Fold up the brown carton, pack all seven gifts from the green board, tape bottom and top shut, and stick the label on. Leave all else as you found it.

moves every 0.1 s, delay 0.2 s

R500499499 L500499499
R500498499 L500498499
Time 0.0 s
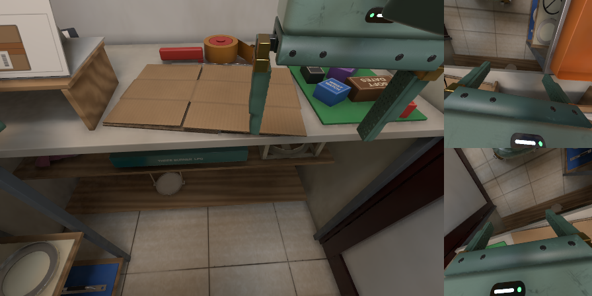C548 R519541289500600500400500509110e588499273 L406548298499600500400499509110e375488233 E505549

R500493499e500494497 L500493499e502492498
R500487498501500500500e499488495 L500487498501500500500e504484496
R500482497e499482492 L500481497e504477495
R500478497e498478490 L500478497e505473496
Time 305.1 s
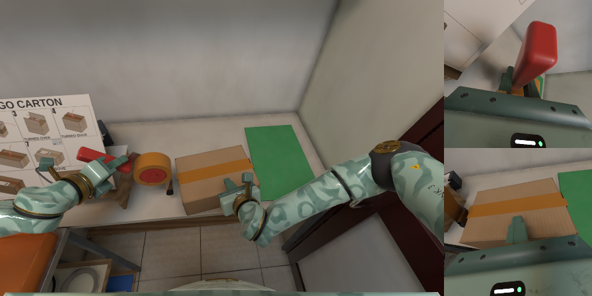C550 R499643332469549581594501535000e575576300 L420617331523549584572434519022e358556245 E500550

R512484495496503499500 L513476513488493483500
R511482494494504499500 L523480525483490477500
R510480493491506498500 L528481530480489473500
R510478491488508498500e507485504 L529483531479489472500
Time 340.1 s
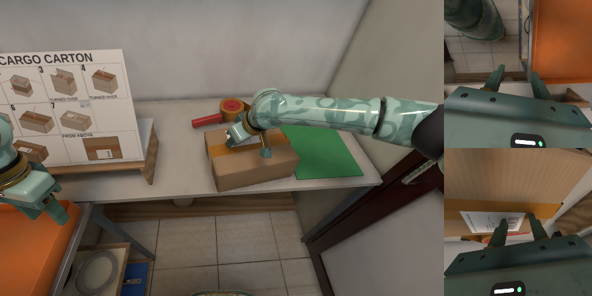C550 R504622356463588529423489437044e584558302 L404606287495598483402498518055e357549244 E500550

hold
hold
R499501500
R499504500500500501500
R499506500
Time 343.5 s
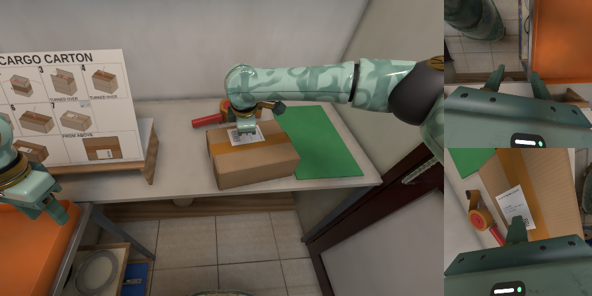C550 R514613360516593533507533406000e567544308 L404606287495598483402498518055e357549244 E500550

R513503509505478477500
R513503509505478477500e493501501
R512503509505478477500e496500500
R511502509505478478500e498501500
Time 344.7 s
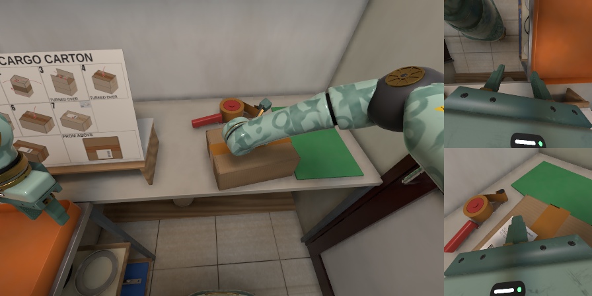C550 R527621370539556573588500453000e561549309 L404606287495598483402498518055e357549244 E500550

hold
R499501499
R493501498
R487502497
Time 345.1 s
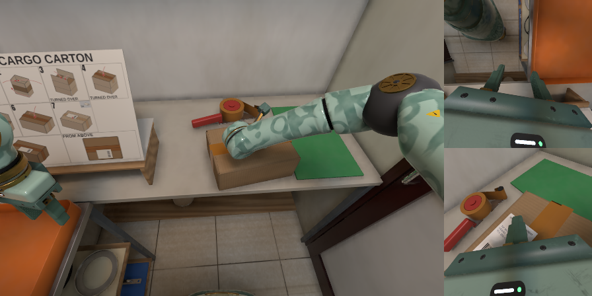C550 R527622370538556573589500454000e561550309 L404606287495598483402498518055e357549244 E500550

R484502496500501501500
R484502496
R484502496
R484502496
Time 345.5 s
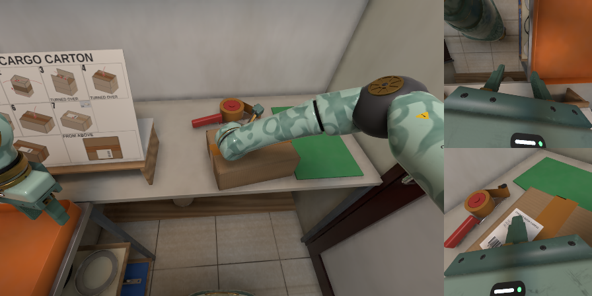C550 R521623369539556573588500453000e556551309 L404606287495598483402498518055e357549244 E500550

R484502496500500500500
R483502496
R484502495
R484502495
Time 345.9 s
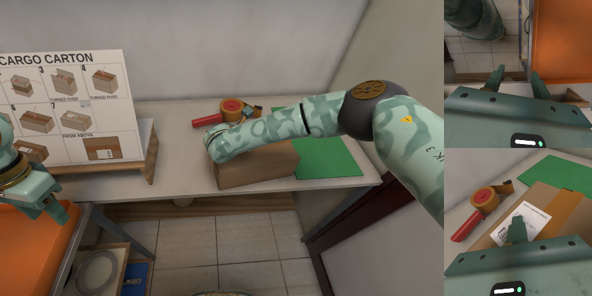C550 R514623367539556574588500453000e551553308 L404606287495598483402498518055e357549244 E500550

R484502496
R483502496
R484502496
R485502496
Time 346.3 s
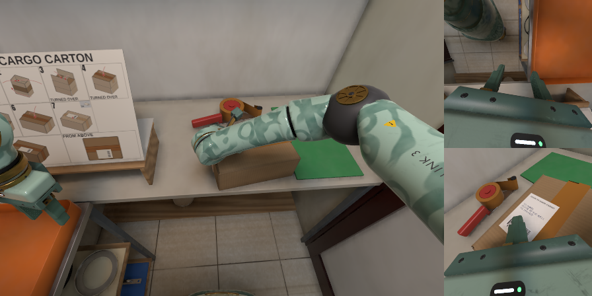C550 R507623366539556574588500453000e545555308 L404606287495598483402498518055e357549244 E500550

R490502497
hold
hold
hold
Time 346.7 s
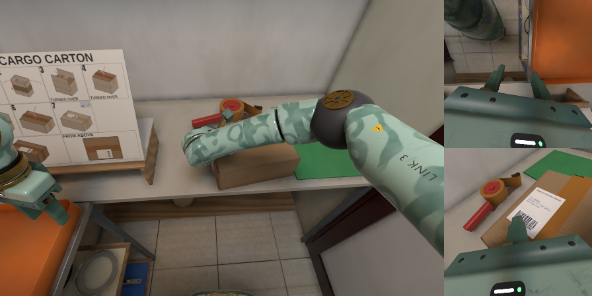C550 R503623365539556573588500453000e541556307 L404606287495598483402498518055e357549244 E500550

R501487496
R503473491499500500519
R505464483500498501500
R507464474500495500535
R509465465500492500500e524465503
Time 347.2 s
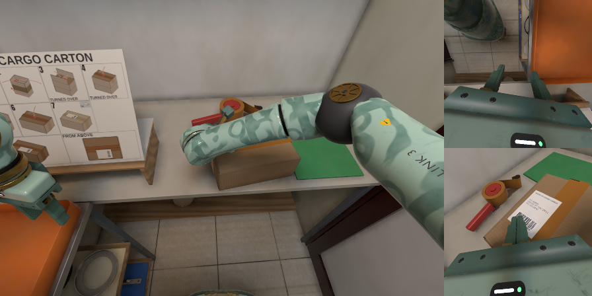C550 R503616362538556573589500454019e546549308 L404606287495598483402498518055e357549244 E500550

R511467459500491500532
R512467456500490500500
R511470458500490500500
R508480473500494499500
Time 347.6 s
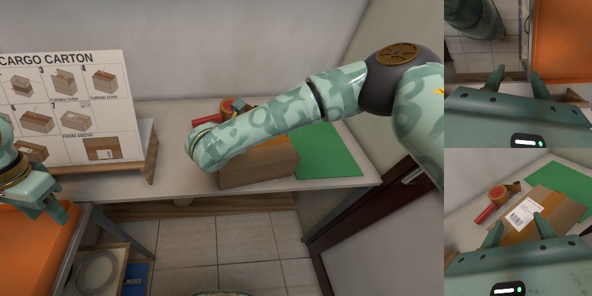C550 R507602347528556578594501465080e556535309 L404607287495598483402499518055e357549244 E500550

hold
R500499499
hold
hold
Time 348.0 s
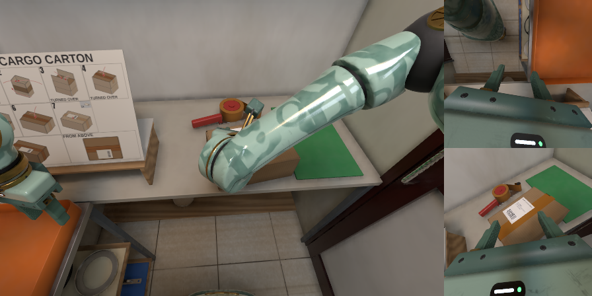C550 R509595338523556580596500472080e558530308 L404607287495598483402498518055e357549244 E500550

hold
hold
hold
hold
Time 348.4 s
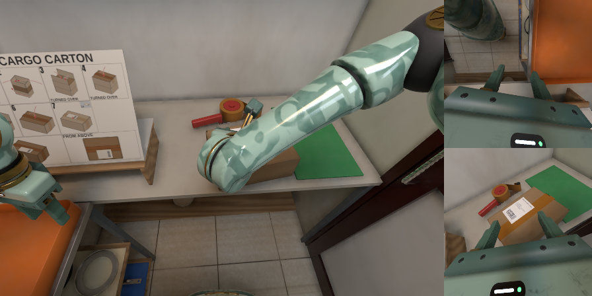C550 R509595338523556580596500472080e558530308 L404606287495598483402498518055e357549244 E500550

hold
hold
hold
hold
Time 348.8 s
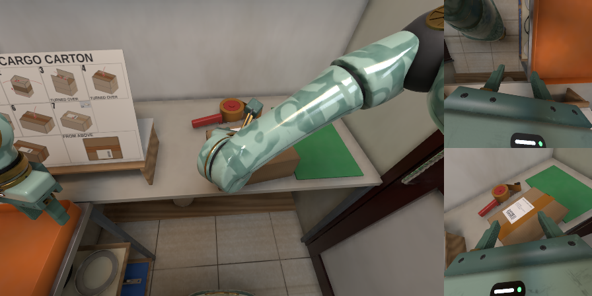C550 R509595338523556579596500472080e558530308 L404606287495598483402498518055e357549244 E500550

hold
hold
hold
hold
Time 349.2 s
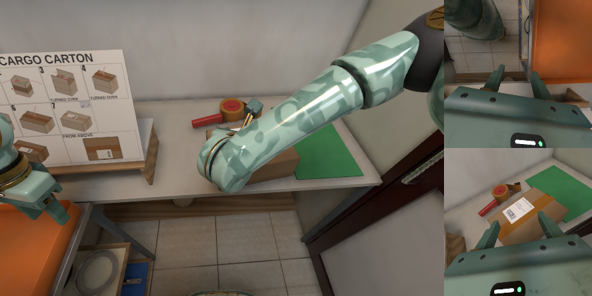C550 R509595338523556579596500472080e558530308 L404607287495598483402498518055e357549244 E500550

done
